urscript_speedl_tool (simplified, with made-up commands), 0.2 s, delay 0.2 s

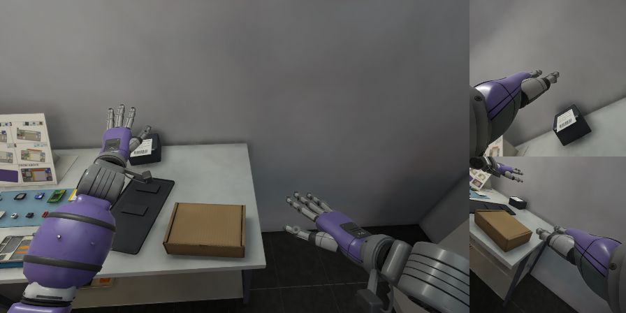R 160 449 230, -23 96 17, -27 -23 93, 49, tips 69 88 87, 34 146 93, 6 157 98, -23 148 93. L -296 397 507, -15 71 69, 15 70 -69, 49, tips 69 -87 87, 34 -145 95, 6 -157 97, -23 -148 93. Base. Camera 549, 0 65 76, 100 0 0

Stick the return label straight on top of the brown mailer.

right: speedl(in_tool([-0.003, 0.000, -0.003, -0.01, 0.01, 0.01]), a=5)
right: rq_move(125)
right: set_thumb([0.000, 0.000, 0.000])
right: set_index([0.000, 0.000, 0.000])
right: set_middle([0.000, 0.000, 0.000])
right: set_ring([0.000, 0.000, 0.000])
left: speedl(in_tool([0.000, 0.000, 0.000, 0.00, 0.00, 0.00]), a=5)
left: rq_move(126)
left: set_thumb([0.000, 0.000, 0.000])
left: set_index([0.000, 0.000, 0.000])
left: set_middle([0.000, 0.000, 0.000])
left: set_ring([0.000, 0.000, 0.000])
set_base([0.000, 0.000, 0.00])
